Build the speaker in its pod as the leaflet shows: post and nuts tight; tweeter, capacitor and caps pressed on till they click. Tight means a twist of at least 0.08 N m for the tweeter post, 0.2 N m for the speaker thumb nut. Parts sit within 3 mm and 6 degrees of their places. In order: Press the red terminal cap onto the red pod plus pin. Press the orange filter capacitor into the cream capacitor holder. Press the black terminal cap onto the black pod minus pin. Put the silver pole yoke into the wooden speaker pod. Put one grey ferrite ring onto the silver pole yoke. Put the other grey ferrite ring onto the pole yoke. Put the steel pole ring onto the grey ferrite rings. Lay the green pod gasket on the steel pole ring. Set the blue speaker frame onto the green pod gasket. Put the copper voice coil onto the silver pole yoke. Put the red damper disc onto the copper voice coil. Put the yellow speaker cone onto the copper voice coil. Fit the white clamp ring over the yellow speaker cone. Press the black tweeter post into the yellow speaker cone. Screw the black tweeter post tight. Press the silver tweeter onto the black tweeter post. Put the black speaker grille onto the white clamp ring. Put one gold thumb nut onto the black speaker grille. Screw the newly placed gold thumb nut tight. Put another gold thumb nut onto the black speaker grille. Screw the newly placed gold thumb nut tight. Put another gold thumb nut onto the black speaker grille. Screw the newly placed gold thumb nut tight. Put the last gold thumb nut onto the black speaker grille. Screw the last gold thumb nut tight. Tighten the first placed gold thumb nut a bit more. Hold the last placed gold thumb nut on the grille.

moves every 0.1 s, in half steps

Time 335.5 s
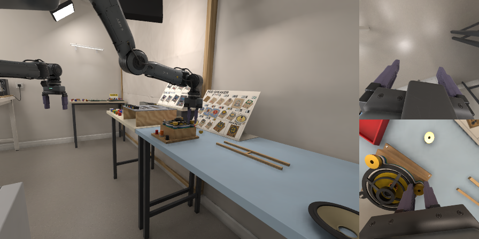C510 R517543466499600501596501473024e450473426 L320535486500600500600500500094e304486397

R502500498498604502500e502502498
R502500498498600502500e502498502
R502500498498576500500e501498504
R502500498498550500500e502500502
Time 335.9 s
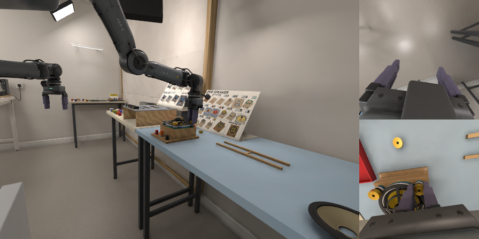C510 R517543466499600501556501417025e451473426 L320535486500600500600500500094e304486397

R500500500500500500500e500500500
hold
hold
hold
hold
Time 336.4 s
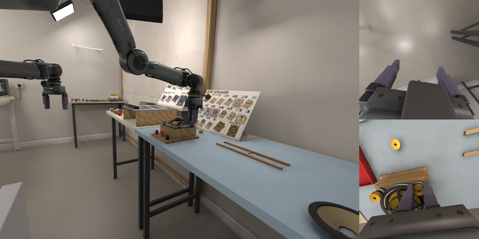C510 R517543466499600501555501417024e451473426 L320535486500600500600500500094e304486397

R500500498500504500500
R500500498500538500500e501502496
R500500500500572500500e499498504
R500500500500566500500
